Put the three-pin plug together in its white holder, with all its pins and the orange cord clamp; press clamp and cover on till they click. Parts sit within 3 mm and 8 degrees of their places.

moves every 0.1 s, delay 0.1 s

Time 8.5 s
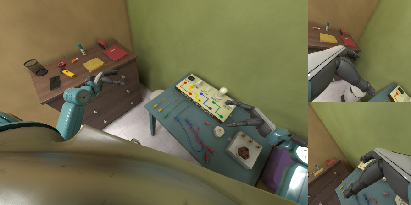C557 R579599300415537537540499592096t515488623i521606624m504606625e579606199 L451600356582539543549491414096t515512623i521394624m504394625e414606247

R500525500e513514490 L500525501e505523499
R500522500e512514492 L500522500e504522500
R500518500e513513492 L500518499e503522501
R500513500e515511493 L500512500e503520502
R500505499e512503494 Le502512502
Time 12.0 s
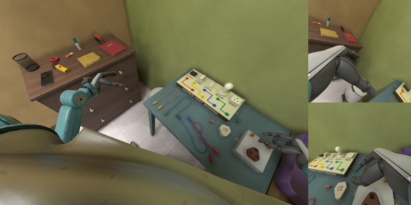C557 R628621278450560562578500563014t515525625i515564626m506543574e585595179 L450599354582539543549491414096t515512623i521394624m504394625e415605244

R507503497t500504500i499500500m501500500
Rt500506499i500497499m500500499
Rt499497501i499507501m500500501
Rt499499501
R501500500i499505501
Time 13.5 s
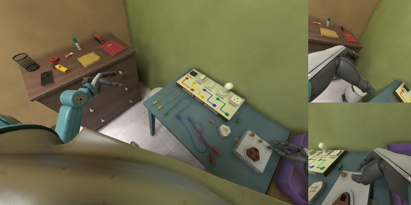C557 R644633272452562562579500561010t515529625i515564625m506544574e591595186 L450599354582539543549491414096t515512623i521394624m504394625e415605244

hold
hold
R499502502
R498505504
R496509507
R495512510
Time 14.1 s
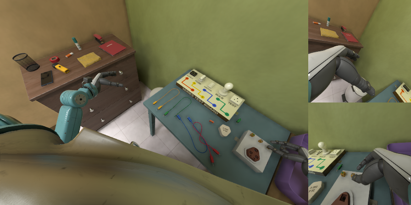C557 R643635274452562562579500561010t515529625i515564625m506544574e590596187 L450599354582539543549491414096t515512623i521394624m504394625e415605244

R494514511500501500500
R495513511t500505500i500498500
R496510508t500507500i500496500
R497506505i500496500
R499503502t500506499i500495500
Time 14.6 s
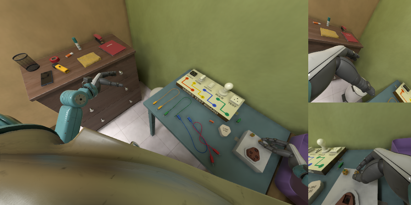C557 R641640278452562563580500560002t515535625i515561625m506544574e589598191 L450599354582539543549491414096t515512623i521394624m504394625e415605244

Rt500506500i500495500
Rt500501500i500499500
Rt501505498i501496498m500500499
Rt501507497i501494498m500500497
R500497500i501494498
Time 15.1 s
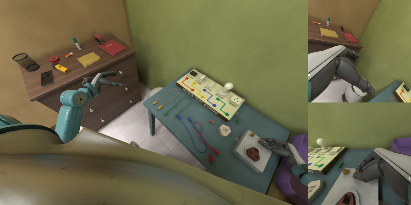C557 R641641278452562562580500560000t516536624i516559625m506544573e589598191 L450599354582539543549491414096t515512623i521394624m504394625e415605244

R500493500t500508498i501493498m500500497
R500487500t500507498m500500497
R500482500m500500497
R500481500
R499483500m500500497
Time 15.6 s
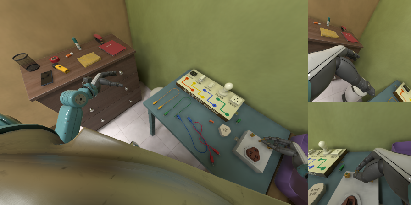C557 R641634278453562562580500560000t515537624i516559625m507544569e590597188 L450599354582539543549491414096t515512623i521394624m504394625e415605244

R498487499
R495491497
R487494491m500501498
R479496486
R471497481
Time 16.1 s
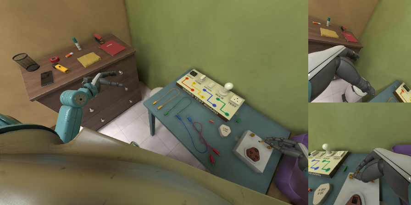C557 R636629275453562562580500560000t515537624i516559625m507545565e586595182 L450599354582539543549491414096t515512623i521394624m504394625e415605244

R466497478
R468498479
R473500482
R483501489
R491502494
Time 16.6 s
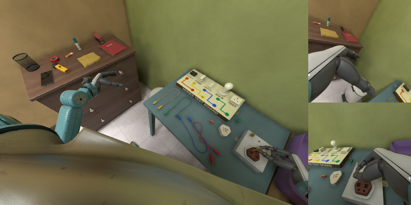C557 R621628266453562563580500560000t515537624i516559625m507545565e573594171 L450599354582539543549491414096t515512623i521394624m504394625e415605244

hold
hold
hold
R500501500500499501500
R500502499500499502500
R500505499500500502500
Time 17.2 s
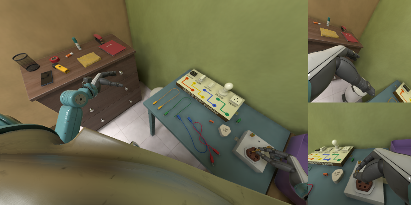C557 R620629265452562562579501561000t515537624i516559625m507545565e573594171 L450599354582539543549491414096t515512623i521394624m504394625e415605244

R500508499
R500511500500500501500
R500513500
R500513500
R500513500t501505499i501495499
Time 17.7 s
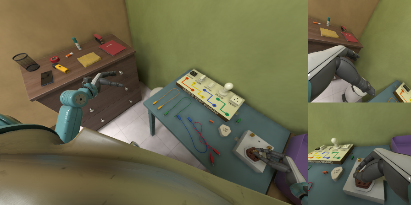C557 R620634265450560562579502561000t515537624i516559625m507545565e572596173 L450599354582539543549491414096t515512623i521394624m504394625e415605244

R500511500t500502500i500498500
R500508500t500499500i500501500
R500505500t500499500
R500503500t500498499i500502499
Rt500498500i499502500
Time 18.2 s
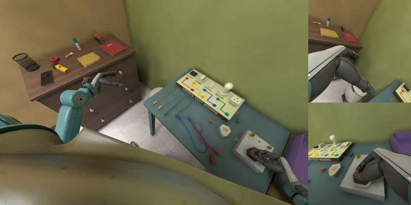C557 R620638265450560562579502561002t515535625i516561626m507545565e572597174 L450599354582539543549491414096t515512623i521394624m504394625e415605244

Rt500498500
Ri500501500
Rt500498500
R500500500
R500497499
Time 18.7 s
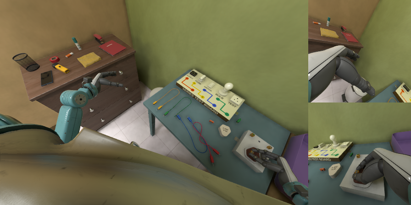C557 R620639265450561562579502561005t516533624i516562625m507545565e572597174 L450599354582539543549491414096t515512623i521394624m504394625e415605244

R501494499
R503489502i500499500m500500502
R506486506t500499500m500501504
R511488514500500499500m500499506
R516492524t500497500i500503500m500500504
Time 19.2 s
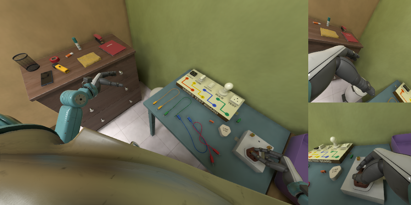C557 R622634266451561562579502561006t515532624i516562625m507545568e575596174 L450599354582539543549491414096t515512623i521394624m504394625e415605244

R520497534t500496500
R522502539500500499500m500500502
R520507535i499502500
R515511527
R509514516501501499500m499500501
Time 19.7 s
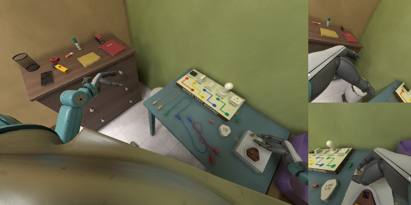C557 R632635283451561562579501561012t515528624i515565625m507544572e587599189 L450599354582539543549491414096t515512623i521394624m504394625e415605244

R504515508t500504500i500498500m499499502
R501512503500500499500t500506500i501495500m500499502
R500508501
R500504500t500505500i500495500
Rt500504500i500495500
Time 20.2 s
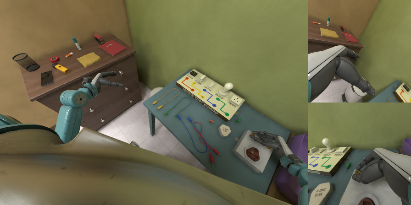C557 R634641287452561563579500561004t515533624i516561625m506543574e587600193 L450599354582539543549491414096t515512623i521394624m504394625e415605244

Rt500499500i500497500
Rt500504499i501497499m500500499
Rt500507498i501494498m500500497
R500497500i501495498
R500492500t500508498i501494498m500500497
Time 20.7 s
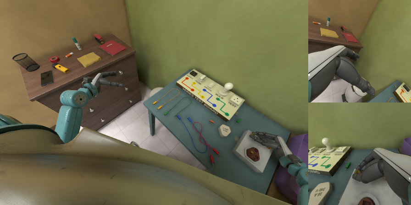C557 R634641287452561563579500561002t515534625i516559625m507544573e587600193 L450599354582539543549491414096t515512623i521394624m504394625e415605244

R500484500m500500497
R500479500m500500497
R500478500m500500497
R500480499
R499485495m500500497
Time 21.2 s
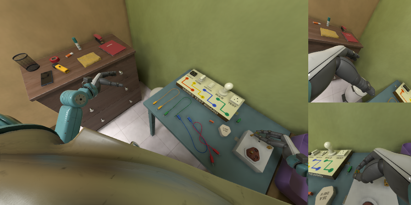C557 R634632287452561563579500561002t515535625i516559625m507544568e589598189 L450599354582539543549491414096t515512623i521394624m504394625e415605244

R497490489
R493493478
R490495468t501507498m500501498
R489497465500499500500
R489499467
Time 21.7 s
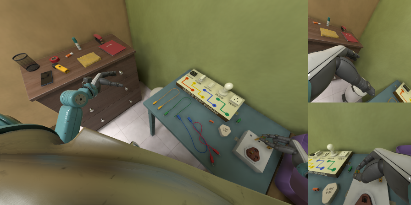C557 R631627276452562563579500561002t515535625i516559625m507544565e583595179 L450599354582539543549491414096t515512623i521394624m504394625e415605244

R493501477501499501500
R496502487
hold
hold
R500500500
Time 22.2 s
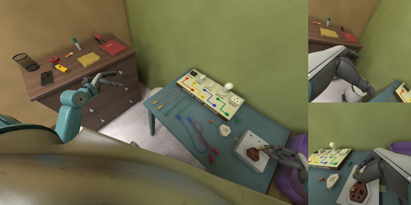C557 R628627267451561562579500562002t515535625i516559625m507545564e579594174 L450599354582539543549491414096t515512623i521394624m504394625e415605244

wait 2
R500500500499500500500
R500501500
R500504501499499499500
R500507501
R500509500
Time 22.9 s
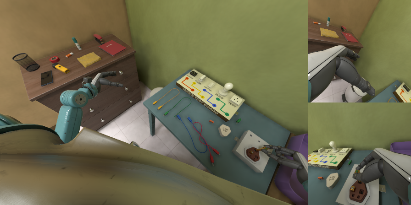C557 R628629268451562561578500562002t515535625i516559625m507545564e580594175 L450599354582539543549491414096t515512623i521394624m504394625e415605244

R499511500
R499512500
R500513500
R500512500
R500512500t501505499i500495499
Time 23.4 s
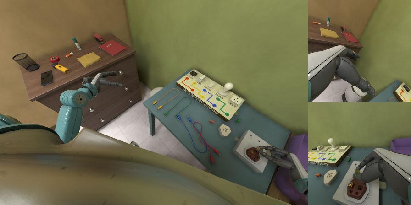C557 R628636267451562561578500562002t515535625i516559625m507545564e578596177 L450599354582539543549491414096t515512623i521394624m504394625e415605244

R500510500t500502500i500498500
R500507500t500499500i500501500
R500504500t500499500
R500503500t500498499i500502499
Rt500497500i500502500
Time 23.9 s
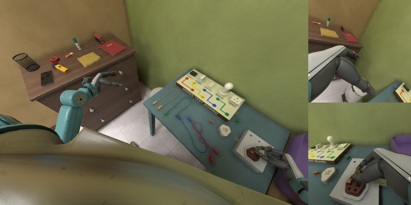C557 R628639267451562561578500562005t516533624i516562625m507545564e578597178 L450599354582539543549491414096t515512623i521394624m504394625e415605244

R500501500i500502500
Rt499497500i500501500
hold
Rt498497500
R500498499t498497501
R501495499
R503490499
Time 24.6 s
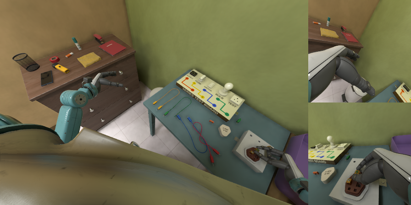C557 R628638267451562561578500562009t515530625i516563625m507545564e578597178 L450599354582539543549491414096t515512623i521394624m504394625e415605244

R507486499500501500500m500501503
R515487501500502500500t501501499m500499507
R523491503500502500500t501500499i499501500m500499505
R532497506500503500500
R536502507500503500500t500499500m500500502
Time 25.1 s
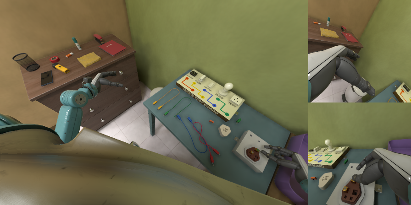C557 R636633268452562562580500560009t515530624i515564625m507544570e585595180 L450599354582539543549491414096t515512623i521394624m504394625e415605244

R531507507500503500500i500501500
R522512505m499500502
R512514503500502500500m499500502
R505514501t500503500i500497500m500500503
R501512500t500505500i500495500
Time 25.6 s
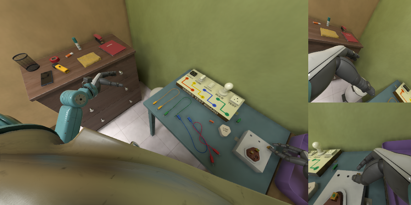C557 R648638270455562564582501557010t515529624i515565625m506544573e591596188 L450599354582539543549491414096t515512623i521394624m504394625e415605244

R500508500500500499500i500495500
Rt500504500i501495500
Rt500504500i501495500
Rt500504500i501495500
Rt500502499i500497499
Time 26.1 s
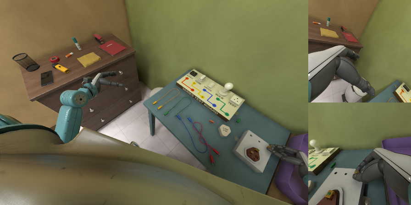C557 R648641270455562565582500557002t515534625i516558626m507544574e590597189 L450599354582539543549491414096t515512623i521394624m504394625e415605244

Rt501506498i501493497m500500497
R500497500
R500493500t501508498i501493498m500500497
R500487500m500500497
R500482500m500500497
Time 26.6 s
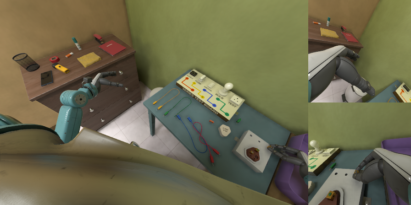C557 R648638270455562565582500557001t515535624i516557626m507544571e590596188 L450599354582539543549491414096t515512623i521394624m504394625e415605244

R500480500t500507498m500500497
R499482500
R497488499m500500497
R494492497
R486495493500499500500
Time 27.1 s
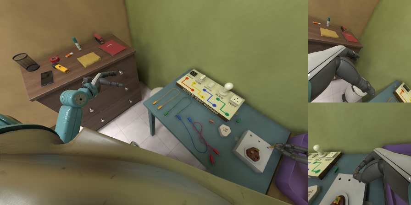C557 R647630270455562564582500557001t515535624i516557626m507544566e590594183 L450599354582539543549491414096t515512623i521394624m504394625e415605244

R476496489500498500500m500500498
R467496484500497500500
R462496482500497500500
R464498484
R471500487501498500500
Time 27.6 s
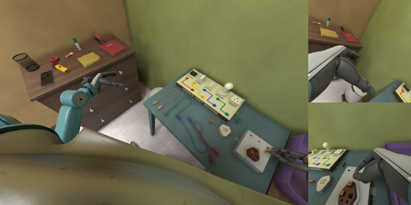C557 R632628263453563563580500560001t515535624i516557626m507544565e578594172 L450599354582539543549491414096t515512623i521394624m504394625e415605244

R482502491
R490502495500499501500
hold
hold
hold
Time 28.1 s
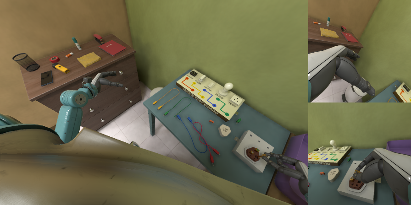C557 R625629260452562562579500561001t515535624i516557626m507544565e573593170 L450599354582539543549491414096t515512623i521394624m504394625e415605244

R501501500500501501500
R501502500500502501500
R500505500500502501500
R500509500500502501500
R500512500
R500513501
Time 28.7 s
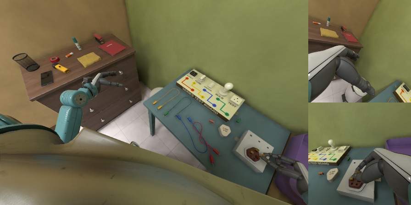C557 R625631260453561564581501559001t515535624i516557626m507544565e572594171 L450599354582539543549491414096t515512623i521394624m504394625e415605244

R501513500
R500513500t501505499i501495499
R500511500t500502500i500498500
R500508500t500499500i500501500
R500505500t500499500
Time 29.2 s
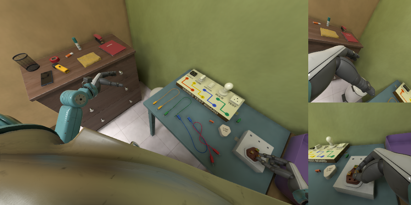C557 R625638260453561564581501559002t515534625i516558626m507544565e572596173 L450599354582539543549491414096t515512623i521394624m504394625e415605244

R500503500t500498499i500502499
Rt500498500i499503500
R500501500t500497500
Rt500499500i499503500
Ri499504500
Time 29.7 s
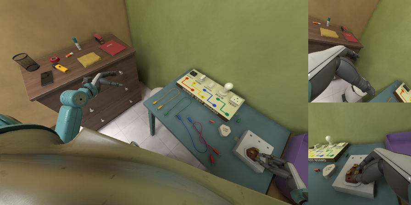C557 R625639260453561564581501559006t515531624i516559625m507544565e572597174 L450599354582539543549491414096t515512623i521394624m504394625e415605244

hold
R501498499
R501494499i499504501
R499489500500502500500m500500502
R497487502500504500500i500499500
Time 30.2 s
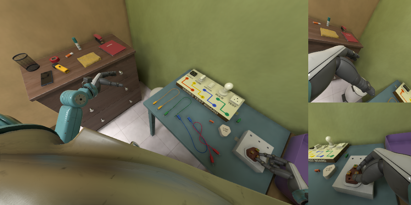C557 R625636260454561564582501557008t515531624i515564626m507544565e571596172 L450599354582539543549491414096t515512623i521394624m504394625e415605244

R492489507500507500500m500497504
R488493510500510500500m500497505e485499494
R491496508500508500500e499490487
R496498503m499502505e519479480
Re532472479
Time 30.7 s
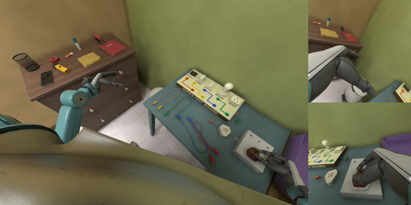C557 R622633263462562569588501548006t515531624i515563626m507542571e571591166 L450599354582539543549491414096t515512623i521394624m504394625e415605244

Re535469482
Re536468487
Rm500500501e536467492
Re536468497
Re533471501
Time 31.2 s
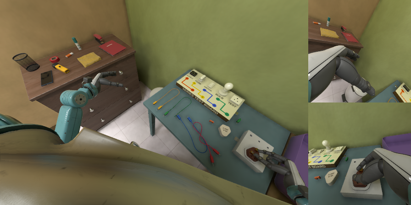C557 R622633263462562569588501548006t515531624i515563626m506543574e589574160 L450599354582539543549491414096t515512623i521394624m504394625e415605244

Re524479503
Re514487503
hold
R495501506500503500500t500494500i500505500e519486507
R487502514500509500500t500490500i500510500e539474521
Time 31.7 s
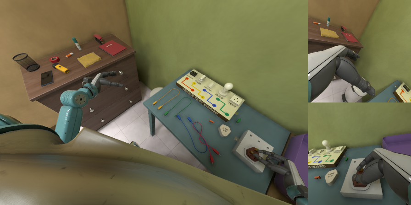C557 R621633264463561570589501546008t515530624i515563626m506543574e599566162 L450599354582539543549491414096t515512623i521394624m504394625e415605244

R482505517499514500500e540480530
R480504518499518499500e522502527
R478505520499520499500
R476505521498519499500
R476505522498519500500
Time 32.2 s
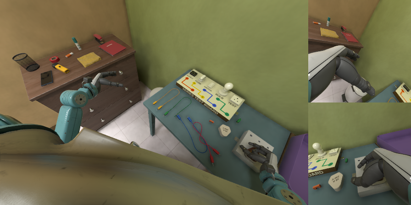C557 R611635275487563577599501517021t515522624i515572626m506543574e607571173 L450599354582539543550491414096t515512623i521394624m504394625e415605244

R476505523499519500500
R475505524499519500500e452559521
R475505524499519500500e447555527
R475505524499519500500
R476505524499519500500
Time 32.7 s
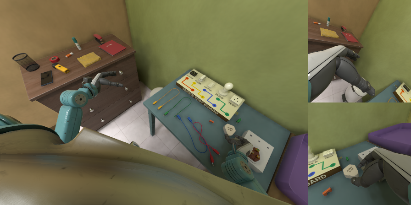C557 R599638288514565575598501482021t515522624i515572626m506543574e584599187 L450599354582539543550491414096t515512623i521394624m504394625e415605244

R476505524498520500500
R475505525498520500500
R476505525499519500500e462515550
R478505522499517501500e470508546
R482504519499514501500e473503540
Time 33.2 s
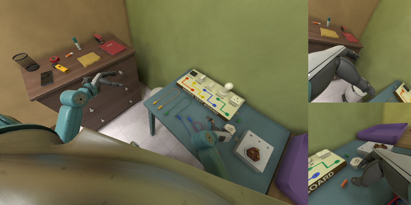C557 R588641300538567564586500449021t515522624i515572626m506543574e562610212 L450599354582539543550491414096t515512623i521394624m504394625e415605244

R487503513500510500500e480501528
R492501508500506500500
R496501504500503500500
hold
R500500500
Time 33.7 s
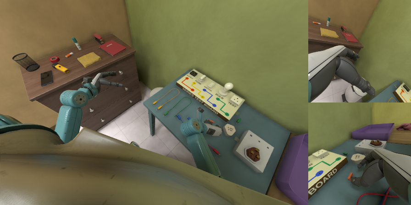C557 R584641304545567560580500440021t515522624i515572626m506543574e556610221 L450599354582539543549491414096t515512623i521394624m504394625e415605244

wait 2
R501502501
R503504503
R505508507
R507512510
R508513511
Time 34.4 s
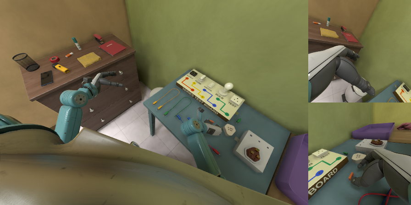C557 R585644306545567560580500440021t515522624i515572626m506543574e556610223 L450599354582539543549491414096t515512623i521394624m504394625e415605244

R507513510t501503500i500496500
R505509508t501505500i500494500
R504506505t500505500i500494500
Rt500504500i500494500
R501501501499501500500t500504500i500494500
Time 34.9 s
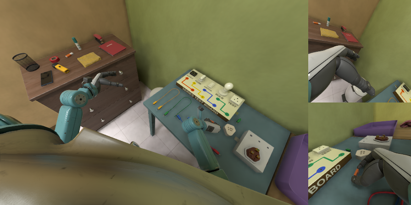C557 R588649311545567560580500440014t515526624i515567626m506543574e557610227 L450599354582539543549491414096t515512623i521394624m504394625e415605244

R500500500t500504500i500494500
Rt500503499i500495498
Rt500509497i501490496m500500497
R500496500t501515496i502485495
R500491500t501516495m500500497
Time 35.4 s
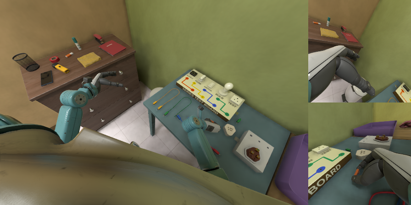C557 R588649311545567559579499439011t515527624i515563625m506543573e556610228 L450599354582539543549491414096t515512623i521394624m504394625e415605244

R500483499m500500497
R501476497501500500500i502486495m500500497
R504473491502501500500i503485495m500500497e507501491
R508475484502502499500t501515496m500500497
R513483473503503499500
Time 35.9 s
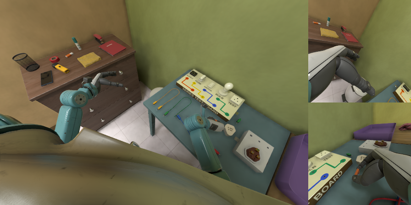C557 R589638308546566559579501439010t515528624i516563625m506544568e559610223 L450599354582539543549491414096t515512623i521394624m504394625e415605244

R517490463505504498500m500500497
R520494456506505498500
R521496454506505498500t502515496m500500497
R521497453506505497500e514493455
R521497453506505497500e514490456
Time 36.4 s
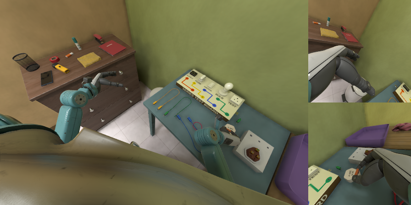C557 R599633287552559562574504433010t515528624i516563625m506544564e564609201 L450599354582539543549491414096t515512623i521394624m504394625e415605244

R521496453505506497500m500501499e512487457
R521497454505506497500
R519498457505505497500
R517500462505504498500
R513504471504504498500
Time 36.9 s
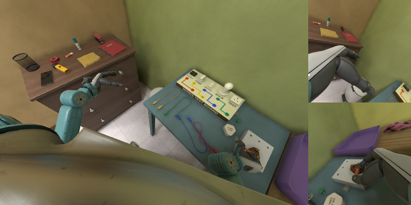C557 R610631262560550562568508427010t515528624i516563625m506545563e569600179 L450599354582539543549491414096t515512623i521394624m504394625e415605244

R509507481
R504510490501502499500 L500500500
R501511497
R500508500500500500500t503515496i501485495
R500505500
